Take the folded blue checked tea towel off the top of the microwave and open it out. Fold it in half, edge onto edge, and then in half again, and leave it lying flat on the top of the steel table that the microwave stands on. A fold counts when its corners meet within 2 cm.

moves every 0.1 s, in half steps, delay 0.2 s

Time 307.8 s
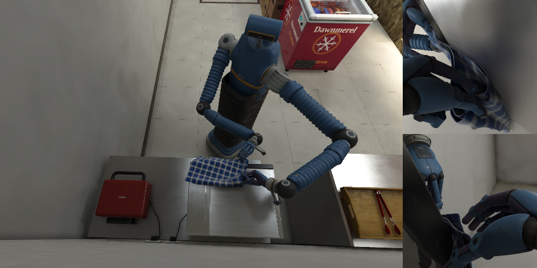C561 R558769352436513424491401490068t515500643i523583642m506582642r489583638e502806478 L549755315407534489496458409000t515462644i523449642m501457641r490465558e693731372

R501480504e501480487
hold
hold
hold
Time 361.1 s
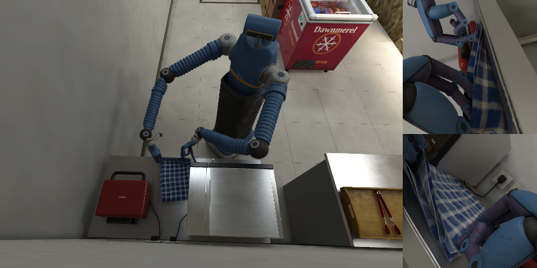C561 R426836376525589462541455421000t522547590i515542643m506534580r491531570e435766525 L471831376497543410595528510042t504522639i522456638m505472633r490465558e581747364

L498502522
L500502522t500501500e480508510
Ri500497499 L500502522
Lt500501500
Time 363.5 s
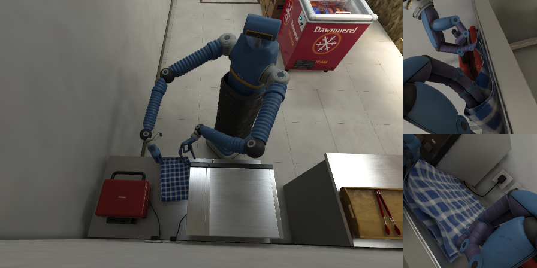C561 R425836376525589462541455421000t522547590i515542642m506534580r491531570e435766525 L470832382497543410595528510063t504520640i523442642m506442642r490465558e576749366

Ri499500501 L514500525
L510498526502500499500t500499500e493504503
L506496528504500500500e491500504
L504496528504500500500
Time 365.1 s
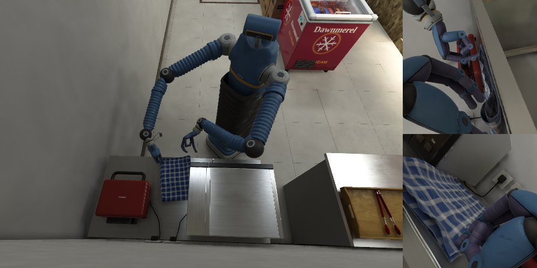C561 R425836376525589462541455421000t522547590i515542642m506534580r491531570e434766525 L474830395497552415596525512053t511513642i524445642m506445642r491469570e576751366

L495472457527506492500t500498500
L494492451521506492500t500493499
L495508453517506494500
L496520461513506495500
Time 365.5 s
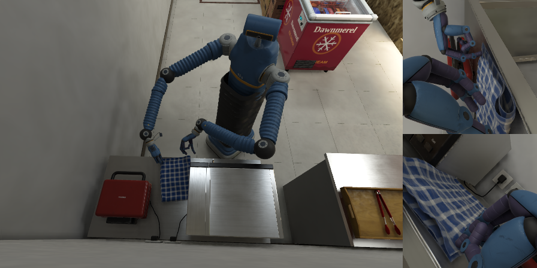C561 R425836376525589462541455421000t522547590i515542642m506534580r491531570e434766525 L473824387498569427598516512047t515511643i524449642m506449642r491469571e587742361

L499530475507504497500t500496501e510514498
L503534490t500495501e498516501
Ri500501500 L502520499t500495501
Lt500497500
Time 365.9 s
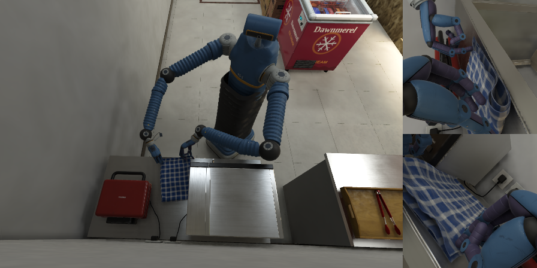C561 R426836376525589462541455421000t522547590i515542642m506534580r491531570e435765525 L472829380498574433599511510041t515505642i524449642m506449642r491469571e594742359

Lt500495501
Ri500499500 L501494502t500495501
Lt500495501
Lt500495501
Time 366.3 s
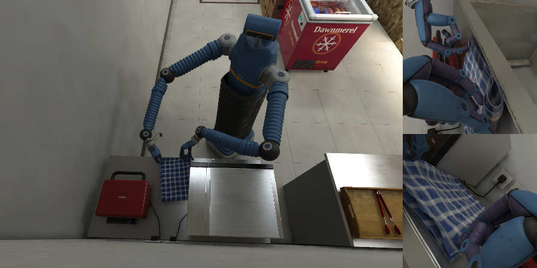C561 R426836376525589462541455421000t522547590i515543642m506534580r491531570e435766525 L472832380498574433599512510035t515499643i524449642m506449642r491469571e594743359

Lt500495501
Ri500499500 Lt500496500
Lt500496500
Lt500496500
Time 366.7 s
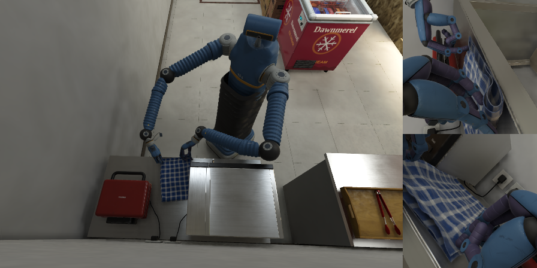C561 R426836376525589462541455421000t522547590i515543642m506534580r491531570e435766525 L472832380498574433599512510029t515493644i524449642m506449642r491469571e594743359

Lt500495500
Lt500495500
Lt500495500
Ri500498499 Lt500495500
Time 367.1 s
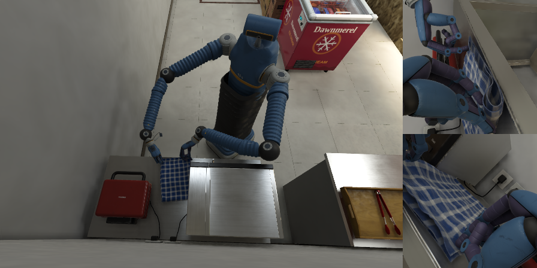C561 R426836376525589462541455421000t522547590i515542643m506534580r491531570e435766525 L472832380498574433599512510025t515489644i524449642m506449642r491469571e594743359

Lt500495500
Lt500495500
Lt499495500
Lt499495500
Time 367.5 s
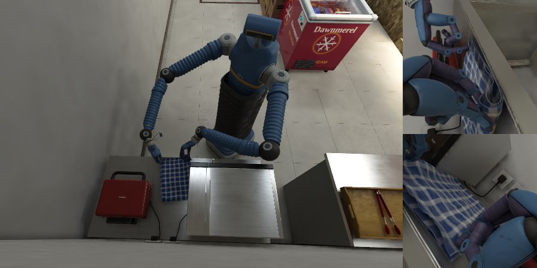C561 R426836376525589462541455421000t522547590i515542642m506534580r491531570e435766525 L472832380498574433599512510018t515481644i524449642m506449642r491469571e594743359

Lt500495500
Lt500495500
Lt500495500
Lt500495500
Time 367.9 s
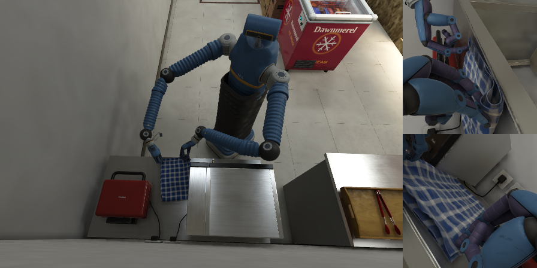C561 R426836376525589462541455421000t522547590i515542642m506534580r491531570e435766525 L472832380498574433599512510011t515475644i524449642m506449642r491469571e594743359

Lt500496500
Lt501500500i500501500m500501500
Lt501490500i499506498m500506498r500500498
Lt499500500i498510496m500509495r500500496
Lt496520499
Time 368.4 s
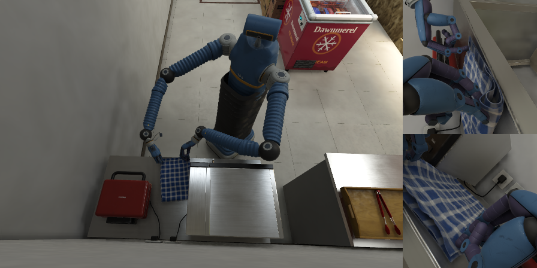C561 R426836376525589462541455421000t522547590i515542642m506534580r491531570e435766525 L472832380498574433599512510007t515470644i524448642m506449642r491469571e594743359

Ri500498500
Lt497520499
Lt497518498
Lt498516497
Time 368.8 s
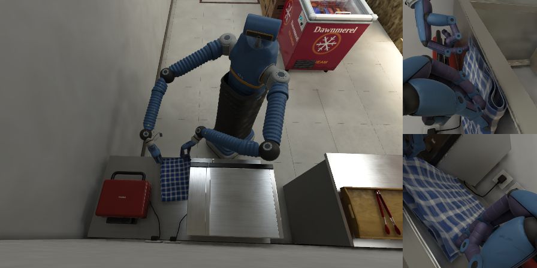C561 R426836376525589462541455421000t522547590i515542642m506534580r491531570e435766525 L472832380498574433599512510011t512484644i522458639m506458638r491469567e594743359

Ri500498499 Lt498511498
hold
hold
hold
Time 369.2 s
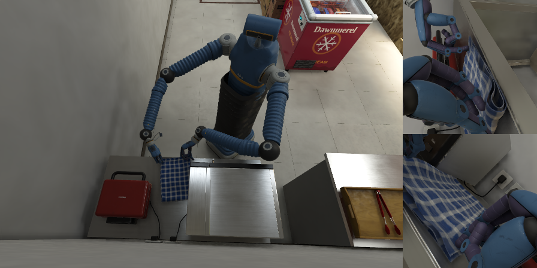C561 R426836376525589462541455421000t522547590i515542643m506534580r491531570e435766525 L472832380498574433599512510029t509502642i522458639m506458638r491469567e594743359

Ri500498499 L496498501501510491500
L494498502500518483500
L492498501499522479500
L492498501499524479500
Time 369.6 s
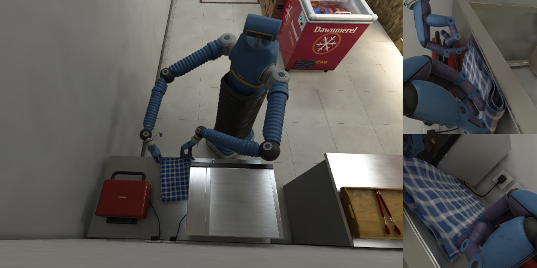C561 R426836376525589462541455421000t522547590i515542643m506534580r491531570e435766525 L472832380498574433599511509031t509504642i522458639m506458637r491469567e594742359

L492498501501524480500e487466505
L492496501499522481500e483468506
L494496502500512487500e486482503
L501500502500504496500
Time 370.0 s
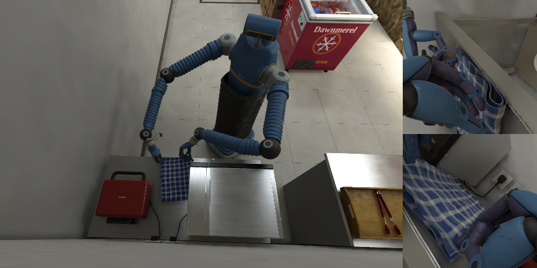C561 R426836376525589462541455421000t522547590i515542642m506534580r491531570e435766525 L470833379498574433599494490031t509504642i522458639m506458637r491469567e593736360

hold
Ri500500499
hold
Ri500501500
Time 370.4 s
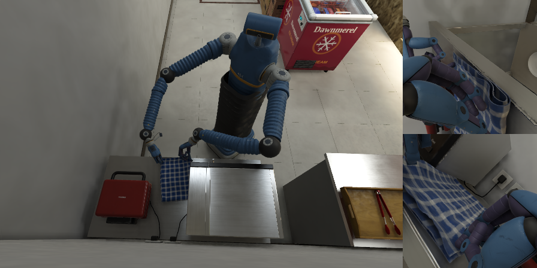C561 R426836376525589462541455421000t522547590i516541642m506534580r491531570e435765525 L470832379498574433598489484031t509504642i522458639m506458637r491469567e592733360

Ri500499500 L500494504
hold
hold
Ri500500501
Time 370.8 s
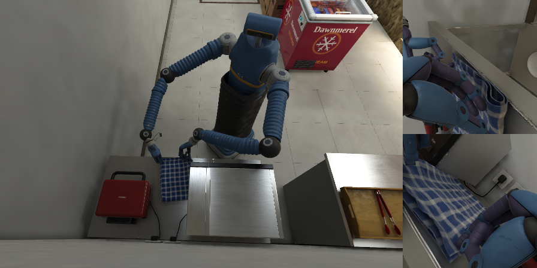C561 R426836376525589462541455421000t522547590i516541641m506534580r491531570e435765525 L470832379498574433598489484031t509504642i522458639m506458637r491469567e592733360

hold
Ri500501501
L499498503
L501502502
Ri499501501 L501504502
L501506504
L501506504
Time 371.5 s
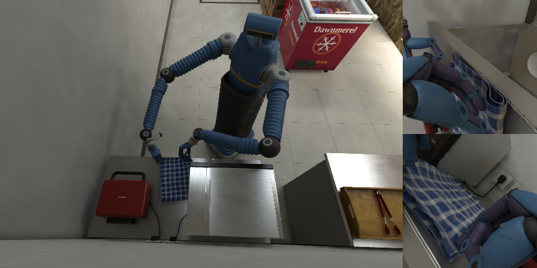C561 R426836376525589462541455421000t522547590i516541642m506534580r491531570e435765525 L470833379498574433598489484031t509504642i522458639m506458637r491469567e591734360

L501506502
L501506502
L501506504
L503506503
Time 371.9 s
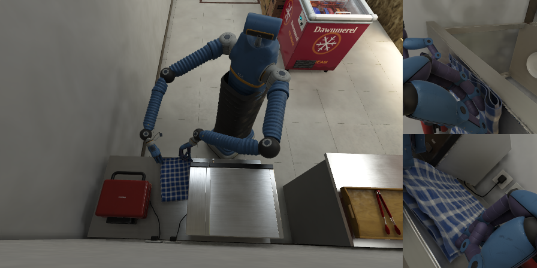C561 R426836376525589462541455421000t522547590i515542643m506534580r491531570e435765525 L470835380498574433598489484031t509504642i522458639m506458637r491469567e591735360

L503506503
hold
R501496502i500501500 L501494502i500498501
hold
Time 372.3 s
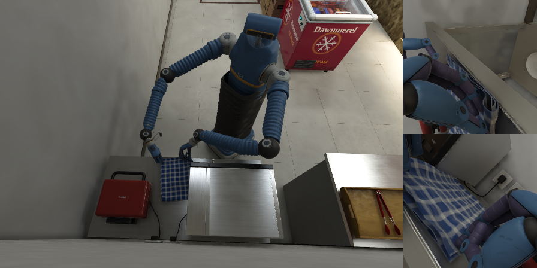C561 R426836376525589462541455421000t522547590i515542643m506534580r491531570e435765525 L470836380498574433598489484030t509504642i522460638m506458637r491469567e591736360

hold
Ri499501500 L501498502
Ri499502500
hold
L505496502
L511496502
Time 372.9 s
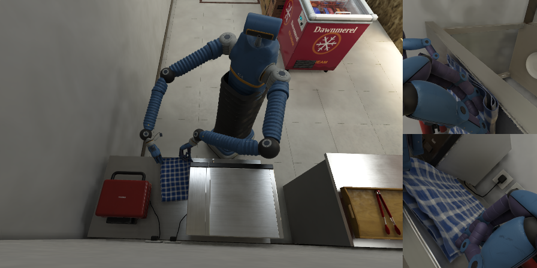C561 R426836376525589462541455421000t522547590i515542642m506534580r491531570e435765525 L470836380498574433598489484031t509504642i521459638m506458637r491469567e591736360

Ri500501501 L518498504
Ri500500501 L520498503
L520498503
Ri499500500 L520498503
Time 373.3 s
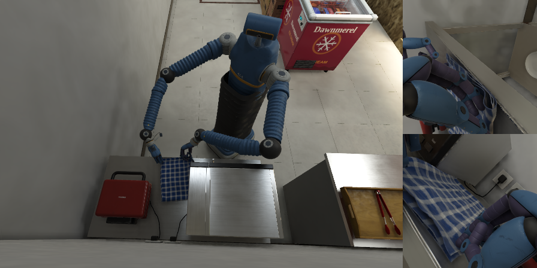C561 R426836376525589462541455421000t522547590i515543642m506534580r491531570e435765525 L473836380498574433598489484032t509504642i522457639m506458637r491469567e593736359

L520500503
Ri500499500 L520500503
L520498503
Ri500499500 L518496504
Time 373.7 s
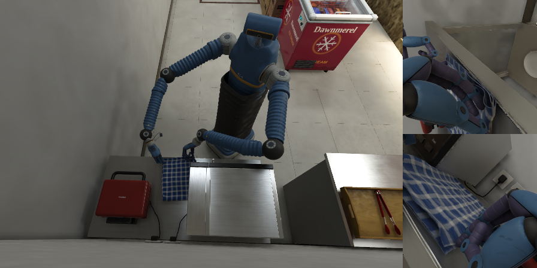C561 R426836376525589462541455421000t522547590i515543642m506534580r491531570e435765525 L477836380498574433598489484032t509504642i522457639m506458637r491469567e597736358

L514496503
L508498504
hold
hold
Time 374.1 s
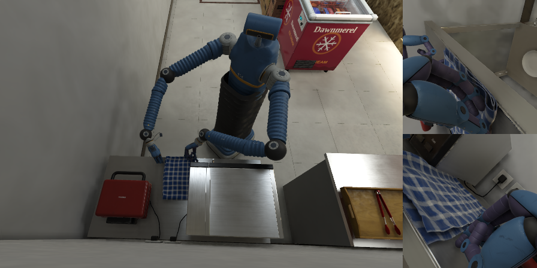C561 R426836376525589462541455421000t522547590i515542643m506534580r491531570e435765525 L480836380498574433598489484031t509504642i521458638m506458637r491469567e600737358

L503480503e496486501
R501496504 L507464506
L504456516
L500464528
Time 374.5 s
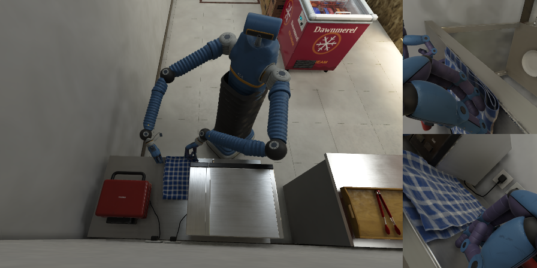C561 R426836376525589462541455421000t522547590i515542643m506534580r491531570e435765525 L480835380498574433598489484031t509504642i521458638m506458637r491469567e600736358

L496466534
L494468536
L494470534e477484507
L496474529
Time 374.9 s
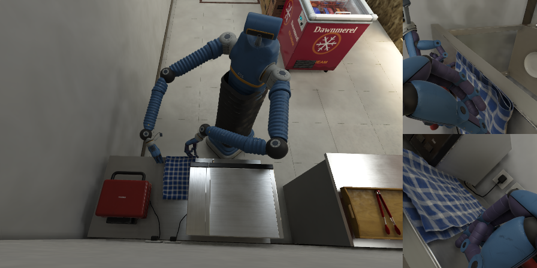C561 R426836376525589462542455421000t522547590i515542643m506534580r491531570e435765525 L481827385498574433598489484031t509504642i522458638m506458637r491469567e600732358

L499482520
hold
hold
L501498502
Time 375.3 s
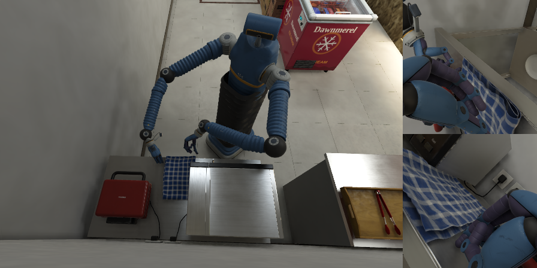C561 R426836376525589462541455421000t522547590i515542643m506534580r491531570e435765525 L480823390498574433598489484031t509504642i522458638m506458637r491469567e597729359

hold
hold
hold
L500498504
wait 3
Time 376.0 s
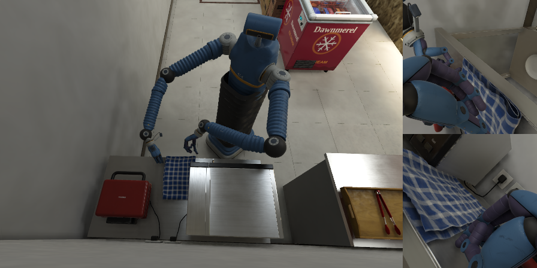C561 R426836376525589462541455421000t522547590i515542643m506534580r491531570e435765525 L480823390498574433598489484031t509504642i522458638m506458637r491469567e597729359

R500476496498512501500 L511484519
R501456485496524501500 L521468539
R509444473496530501500 L525458550
R519450461496534501500 L527456550e493480505
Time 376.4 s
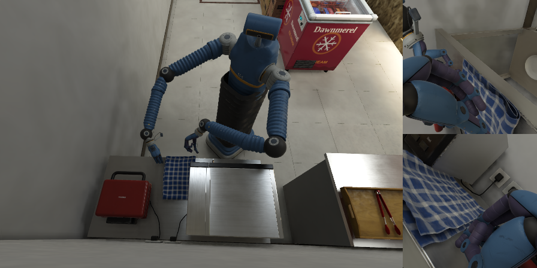C561 R425834374522589460537454419000t522547590i515542643m506534580r491531570e434764526 L481821393498574433598489484031t509504642i522458639m506458637r491469567e597729359

R529466446496534501500 L523462538e493478505
R540484436496530501500 L517470528
R547494431497526503500 L512474521
R549498432497526503500 L511476517
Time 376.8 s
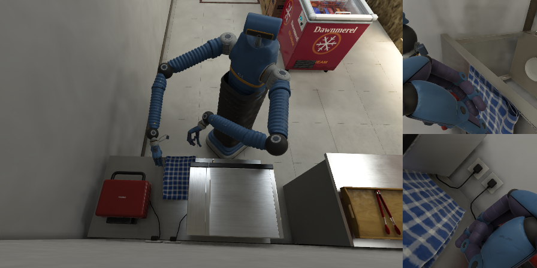C561 R428826366513588455519453414000t522547590i515542643m506534580r491531570e433754525 L486814401497574433598489484031t509504642i522458639m506458637r491469567e598724359

R548496433496526501500 L511476519
R548496435496526501500 L512474521
R545504438499524503500 L511474519
R541514444499522503500 L511478517
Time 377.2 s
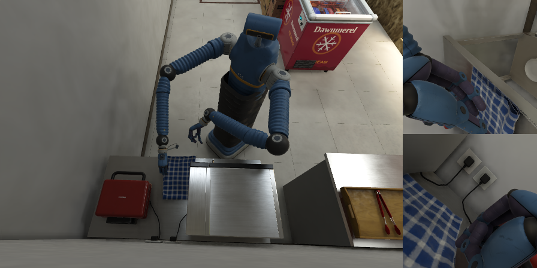C561 R438826350503587451503451413000t522547590i515542643m506534580r491531570e440745510 L488809405498575433598489484031t509504642i522458639m506458637r491469567e598722359

R526528467499514503500 L507486512
R511538489
R501526502498502501500
L497496503
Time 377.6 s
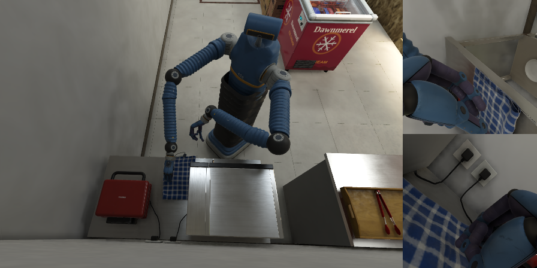C561 R445831339494587451490450414000t522547590i515542643m506534580r491531570e451740496 L490806407497575433598489484031t509504642i522458639m506458637r491469567e598720359

hold
hold
hold
R501496502
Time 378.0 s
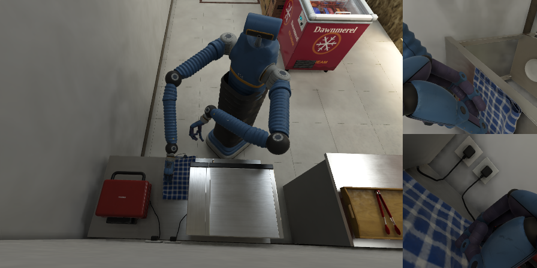C561 R445833338494586450490450414000t522547590i515542643m506534580r491531570e451744495 L490805408498574433598489484031t509504642i522458639m506458637r491469567e598720360

R499498503
R500502504
R500504504 L501496504
R501504504
